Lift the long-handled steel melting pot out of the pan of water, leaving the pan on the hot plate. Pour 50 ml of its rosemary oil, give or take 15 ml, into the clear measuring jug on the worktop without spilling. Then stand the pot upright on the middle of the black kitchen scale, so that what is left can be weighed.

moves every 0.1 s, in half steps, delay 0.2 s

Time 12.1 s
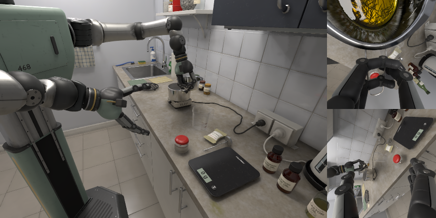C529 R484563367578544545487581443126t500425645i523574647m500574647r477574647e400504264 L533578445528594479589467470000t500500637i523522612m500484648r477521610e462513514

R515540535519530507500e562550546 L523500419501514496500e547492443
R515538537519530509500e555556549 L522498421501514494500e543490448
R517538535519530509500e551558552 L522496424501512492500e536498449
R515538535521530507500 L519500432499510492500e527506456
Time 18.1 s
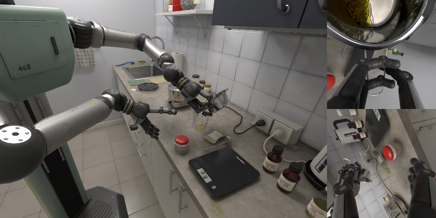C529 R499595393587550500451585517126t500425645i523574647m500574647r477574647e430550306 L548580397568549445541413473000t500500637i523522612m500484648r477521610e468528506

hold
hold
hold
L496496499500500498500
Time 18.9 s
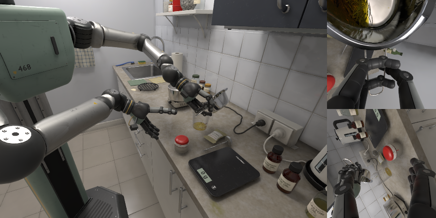C529 R499595393587550500451585517126t500425645i523574647m500574647r477574647e430550306 L547580397569547444539412473000t500500637i523522612m500484648r477521610e468528506

hold
hold
L496496499500500498500
hold
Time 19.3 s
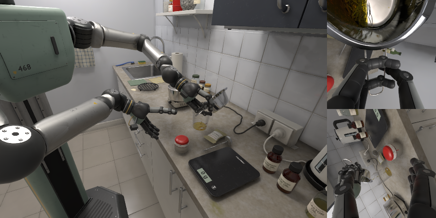C529 R499595393587550500451585517126t500425645i523574647m500574647r477574647e430550306 L547580397569545444537411475000t500500637i523522612m500484648r477521610e467529507

hold
hold
L496496499500500498500
L494496499501500496500
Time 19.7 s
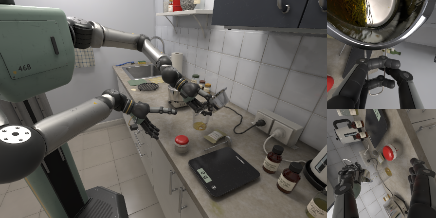C529 R499595393587550500451585517126t500425645i523574647m500574647r477574647e430550306 L547580397570544444537410475000t500500637i523522612m500484648r477521610e467529507

L494496501501500496500
L494496501499500496500
L494496499499500496500
L494496499499500496500
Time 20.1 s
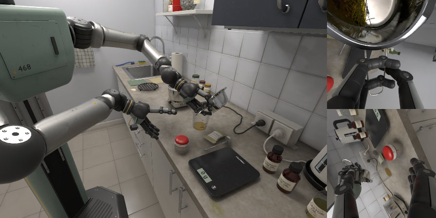C529 R499595393587550500451585517126t500425645i523574647m500574647r477574647e430550306 L547579397570543443535410476000t500500637i523522612m500484648r477521610e466529507

hold
hold
hold
hold
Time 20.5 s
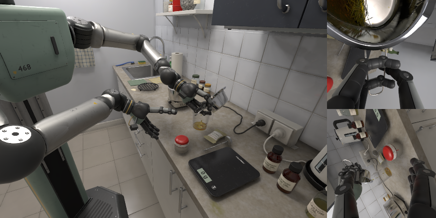C529 R499595393587550500451585517126t500425645i523574647m500574647r477574647e430550306 L546579397571540443534409477000t500500637i523522611m500484648r477521610e466530508

hold
L496496499501500496500
hold
L496496499501500496500
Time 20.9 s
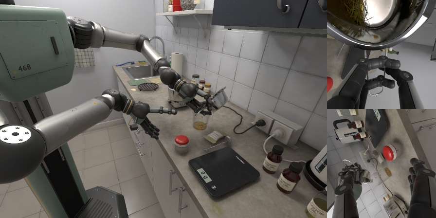C529 R499595393587550500451585517126t500425645i523574647m500574647r477574647e430550306 L546579397571540443533408477000t500500637i523522611m500484648r477521610e466530508

L496494499499500496500
hold
L496496499500500498500
hold
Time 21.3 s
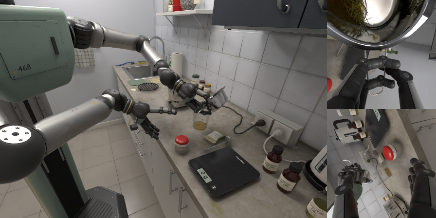C529 R499595393587550500451585517126t500425645i523574647m500574647r477574647e430550306 L546579397572538442531407479000t500500637i523522611m500484648r477521610e465530508

hold
L496498499502500500500
L499500496505500505500
L503500494510500512500
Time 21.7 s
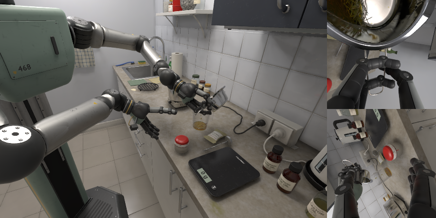C529 R499595393587550500451585517126t500425645i523574647m500574647r477574647e430550306 L546579398572538442531407479000t500500637i523522611m500484648r477521610e465530508

L507502491515500519500i500497501r500498503
L509504491517500523500i500495501r500497504
L509502493515500523500i500494501r500496506
L503498496513500518500i500494503r500495508
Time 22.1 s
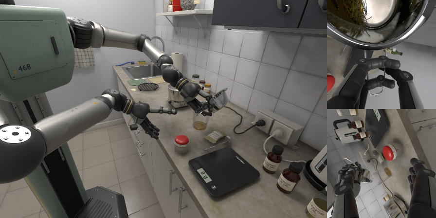C529 R499595393587550500451585517126t500425645i523574647m500574647r477574647e430550306 L548580396567549445541413472000t500500637i523521611m500484648r477521610e468529506

Li500495505r500494508
L498494500i500498506m500509498r500493509
hold
hold
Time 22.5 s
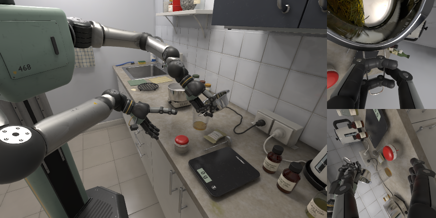C529 R499595393587550500451585517126t500425645i523574647m500574647r477574647e430550306 L549581396562560449550420467000t500499636i523517610m500483648r477521610e472526502

Li500503501r500499502
Li500505500r500499503
Li500506500r500498505
Li500506499m500508498
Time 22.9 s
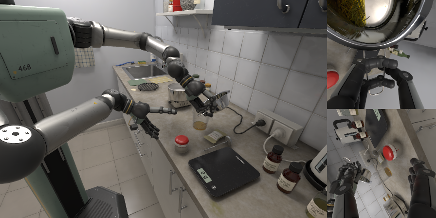C529 R499595393587550500451585517126t500425645i523574647m500574647r477574647e430550306 L549581396562560449550420467000t500499637i523518612m500483649r477521610e472526502

Lr500495508
Li500502499r500493509
hold
hold
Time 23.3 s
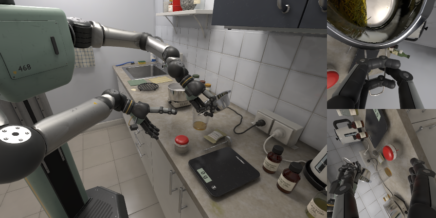C529 R499595393587550500451585517126t500425645i523574647m500574647r477574647e430550306 L549581396562560449550420467000t500500637i523522612m500485648r477522610e472526502

hold
hold
hold
hold
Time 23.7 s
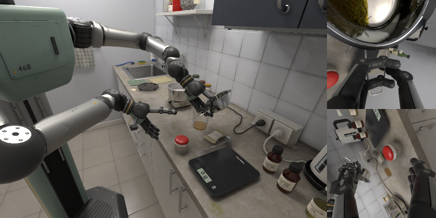C529 R499595393587550500451585517126t500425645i523574647m500574647r477574647e430550306 L549581396562560449550420467000t500500637i523522612m500484648r477521610e472526502

hold
hold
hold
hold
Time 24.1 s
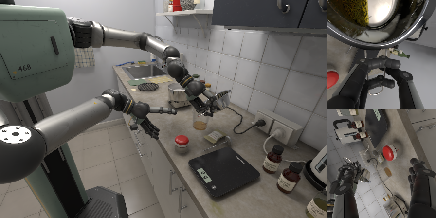C529 R499595393587550500451585517126t500425645i523574647m500574647r477574647e430550306 L549581396562560449550420467000t500500637i523522612m500484648r477521610e472526502

hold
hold
hold
hold
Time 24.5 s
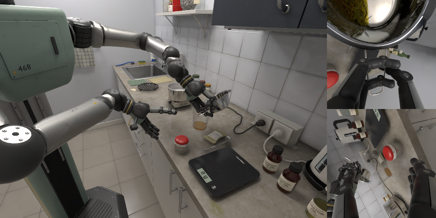C529 R499595393587550500451585517126t500425645i523574647m500574647r477574647e430550306 L549581396562560449550420467000t500500637i523522612m500484648r477521610e472526502

hold
hold
hold
hold
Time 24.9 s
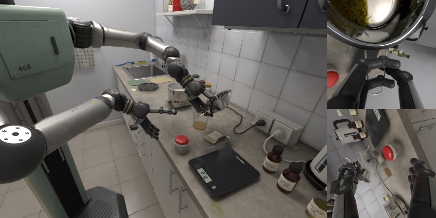C529 R499595393587550500451585517126t500425645i523574647m500574647r477574647e430550306 L549581396562560449550420467000t500500637i523522612m500484648r477521610e472526502

hold
hold
hold
hold
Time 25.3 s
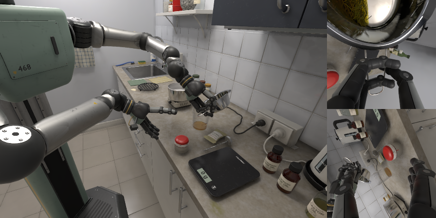C529 R499595393587550500451585517126t500425645i523574647m500574647r477574647e430550306 L549581396562560449550420467000t500500637i523522612m500484648r477521610e472526502

hold
hold
hold
hold
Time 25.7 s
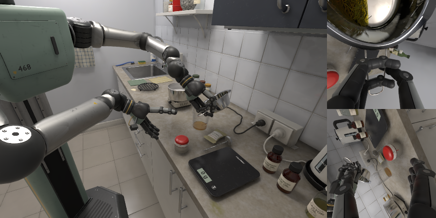C529 R499595393587550500451585517126t500425645i523574647m500574647r477574647e430550306 L549581396562560449550420467000t500500637i523522612m500484648r477521610e472526502

hold
hold
hold
hold
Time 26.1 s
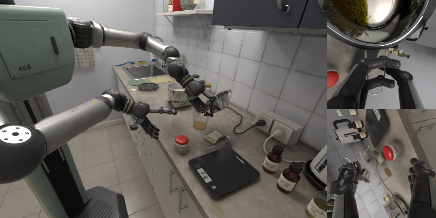C529 R499595393587550500451585517126t500425645i523574647m500574647r477574647e430550306 L549581396562560449550420467000t500500637i523522612m500484648r477521610e472526502

hold
hold
hold
hold
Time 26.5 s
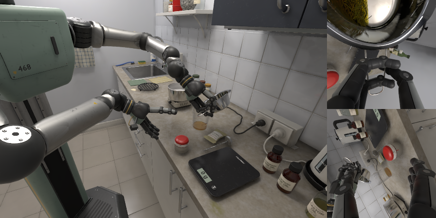C529 R499595393587550500451585517126t500425645i523574647m500574647r477574647e430550306 L549581396562560449550420467000t500500637i523522612m500484648r477521610e472526502

hold
hold
hold
hold
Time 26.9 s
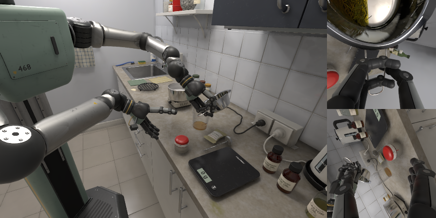C529 R499595393587550500451585517126t500425645i523574647m500574647r477574647e430550306 L549581396562560449550420467000t500500637i523522612m500484648r477521610e472526502

hold
hold
hold
hold
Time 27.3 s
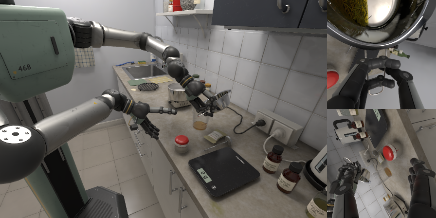C529 R499595393587550500451585517126t500425645i523574647m500574647r477574647e430550306 L549581396562560449550420467000t500500637i523522612m500484648r477521610e472526502

hold
hold
hold
hold
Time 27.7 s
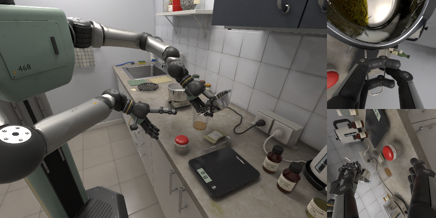C529 R499595393587550500451585517126t500425645i523574647m500574647r477574647e430550306 L549581396562560449550420467000t500500637i523522612m500484648r477521610e472526502

hold
hold
hold
hold
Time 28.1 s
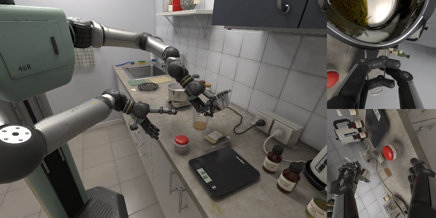C529 R499595393587550500451585517126t500425645i523574647m500574647r477574647e430550306 L549581396562560449550420467000t500500637i523522612m500484648r477521610e472526502

hold
hold
hold
hold
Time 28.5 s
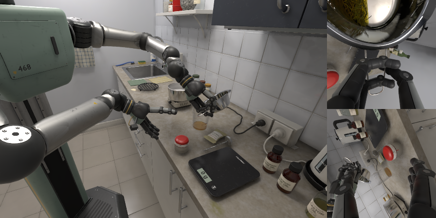C529 R499595393587550500451585517126t500425645i523574647m500574647r477574647e430550306 L549581396562560449550420467000t500500637i523522612m500484648r477521610e472526502

hold
hold
hold
hold
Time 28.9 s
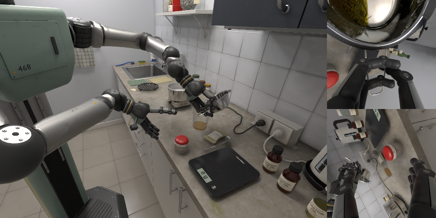C529 R499595393587550500451585517126t500425645i523574647m500574647r477574647e430550306 L549581396562560449550420467000t500500637i523522612m500484648r477521610e472526502

hold
hold
hold
hold
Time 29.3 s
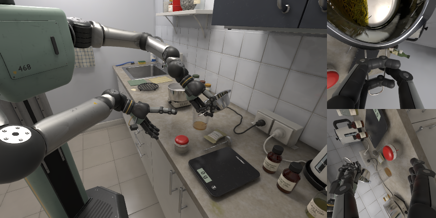C529 R499595393587550500451585517126t500425645i523574647m500574647r477574647e430550306 L549581396562560449550420467000t500500637i523522612m500484648r477521610e472526502

hold
hold
hold
hold
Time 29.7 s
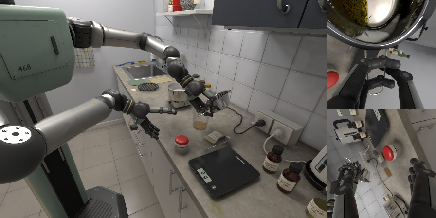C529 R499595393587550500451585517126t500425645i523574647m500574647r477574647e430550306 L549581396562560449550420467000t500500637i523522612m500484648r477521610e472526502

hold
hold
hold
hold
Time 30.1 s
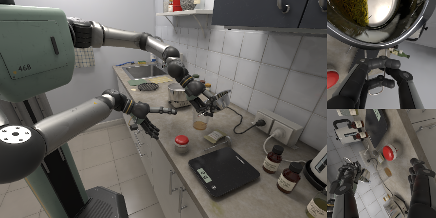C529 R499595393587550500451585517126t500425645i523574647m500574647r477574647e430550306 L549581396562560449550420467000t500500637i523522612m500484648r477521610e472526502

hold
hold
hold
hold
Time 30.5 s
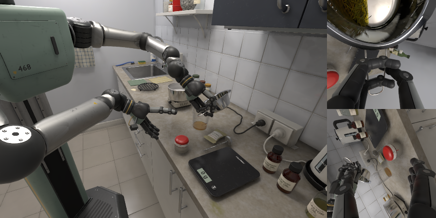C529 R499595393587550500451585517126t500425645i523574647m500574647r477574647e430550306 L549581396562560449550420467000t500500637i523522612m500484648r477521610e472526502

hold
hold
L495498495505500507500
L493498493510500514500
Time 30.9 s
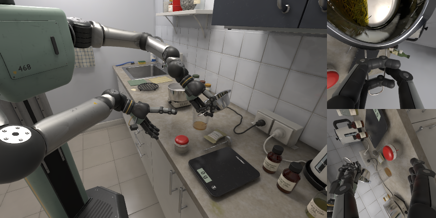C529 R499595393587550500451585517126t500425645i523574647m500574647r477574647e430550306 L549581396562560449550420467000t500500637i523522612m500484648r477521610e472526502

L494498489513502518500
L496500489517502521500
L494498487519502523500
L494500487520500525500
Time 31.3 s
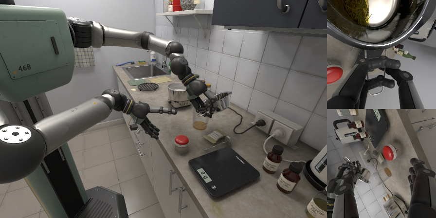C529 R499595393587550500451585517126t500425645i523574647m500574647r477574647e430550306 L548582395554570453558429461000t500500637i523522611m500484648r477521610e475524497

L494500487520500527500
L492500487520502527500
L491502480520502525500
L490502470519502521500
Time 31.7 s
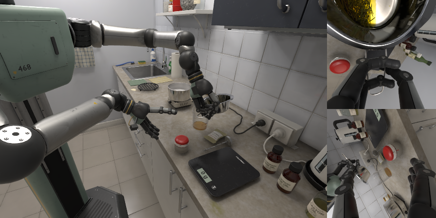C529 R499595393587550500451585517126t500425645i523574647m500574647r477574647e430550306 L547583392538585462570447452000t500500637i523522611m500484648r477521611e482520485

L491502456514504516500
L491504442510506512500
L489508427509506507500
L487510413506508503500
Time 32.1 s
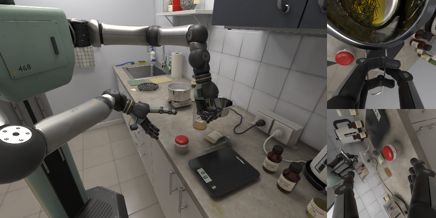C529 R499595393587550500451585517126t500425645i523574647m500574647r477574647e430550306 L546584385523593471576464446000t500500637i523522611m500484648r477521611e488516468

L488516409502508500500
L488522411500506500500
L489532415500506498500
L492538422502506498500
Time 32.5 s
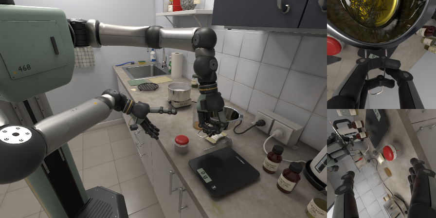C529 R499595393587550500451585517126t500425645i523574647m500574647r477574647e430550306 L544588366518594473574469440000t500500637i523522611m500484648r477520611e490516449

L491546426502506498500
L490548434500506498500
L491550442
L494544450501502496500
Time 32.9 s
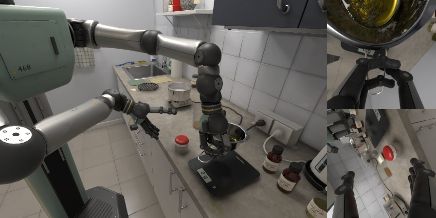C529 R499595393587550500451585517126t500425645i523574647m500574647r477574647e430550307 L542598349516595472571469437000t500500637i523522611m500484648r477520611e487519430

L494538463500502498500
L494534473500502498500
L494526485
L495520495
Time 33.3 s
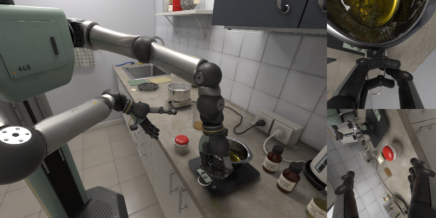C529 R499595393587550500451585517126t500425645i523574647m500574647r477574647e430550306 L542608338516595471570469435000t500500637i523522611m500484648r477520611e481524414

L496514501
L495510503
L493506503
L493504505
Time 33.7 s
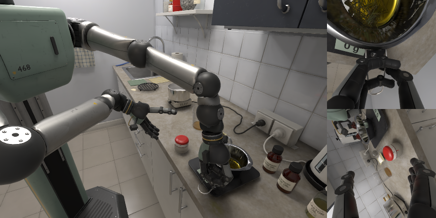C529 R499595393587550500451585517126t500425645i523574647m500574647r477574647e430550306 L542613337516594471569469435000t500500637i523522611m500484648r477520611e477526407

hold
hold
hold
hold
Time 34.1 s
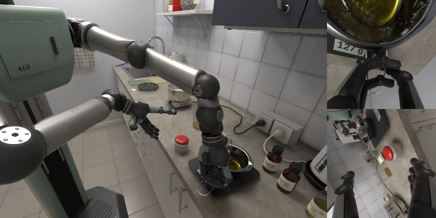C529 R499595393587550500451585517126t500425645i523574647m500574647r477574647e430550306 L542614337516594472569468435000t500500637i523523611m500485648r477520611e477527406

hold
hold
hold
hold
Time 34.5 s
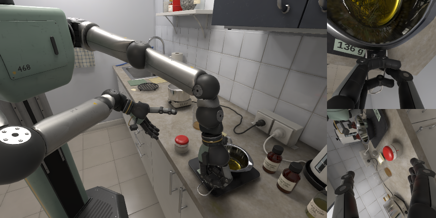C529 R499595393587550500451585517126t500425645i523574647m500574647r477574647e430550306 L542614337516594472569468435000t500500637i523523611m500485648r477520612e477527406

hold
Lt500509506i500496502m500491500r500500501
Lt500515505i500494502m500488502
Lt500520507i500494501m500486503
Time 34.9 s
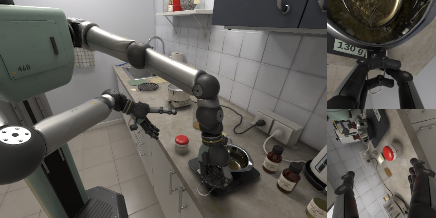C529 R499595393587550500451585517126t500425645i523574647m500574647r477574647e430550306 L542614337516594472569468435000t500500637i523523611m500485648r477520612e477527406

Lt500524508i500496501m500486502
L493498503t500518505i500500501m500488501
Lt500516502i500502502m500490500
Lt500512499i500505500m500491499
